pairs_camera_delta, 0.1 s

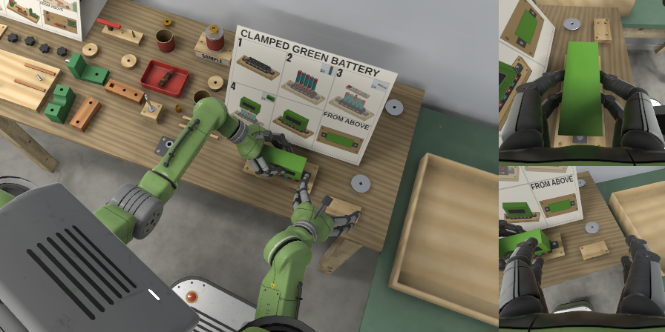R 190 90 1111, 45 -34 82, 81 55 -22, 126, tips 18 -74 147, 18 74 147, -18 74 147, -18 -74 147. L 87 -12 1253, 73 47 51, -33 88 -33, 38, tips 18 27 146, 18 -27 146, -18 -27 146, -18 27 146. Base. Camera 2087, -1 -36 -93

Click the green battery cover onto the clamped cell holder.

R: position x=+0 y=+0 z=+0 thumb thumb_x=+0 thumb_y=+0 thumb_z=+0 index index_x=+0 index_y=+0 index_z=+0 middle middle_x=+0 middle_y=+0 middle_z=+0 ring ring_x=+0 ring_y=+0 ring_z=+0 | L: position x=+0 y=+0 z=+0 rotation rx=-0.1 ry=+0.0 rz=-0.3 grip=-15 thumb thumb_x=+0 thumb_y=-7 thumb_z=-2 index index_x=+0 index_y=+10 index_z=-3 middle middle_x=+0 middle_y=+10 middle_z=-3 ring ring_x=+0 ring_y=-10 ring_z=-3 | base forward=+0 left=+0 turn_left=+0.0
